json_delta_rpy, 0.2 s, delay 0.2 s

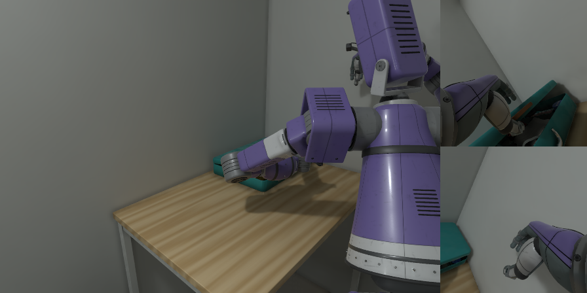R 524 -33 453, 26 -3 -97, 96 -10 26, 41, tips 15 19 124, 21 75 126, 4 75 125, -13 76 122. L 544 199 126, 78 8 -62, -61 -7 -79, 51, tips 14 -14 124, 21 -79 126, 4 -79 126, -13 -80 122. Base. Camera -707 374 581, 94 12 -33, 12 -99 -2

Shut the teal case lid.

{"left": {"position": {"x": -2.2, "y": -2.3, "z": -8.5}, "grip": 0.52}}
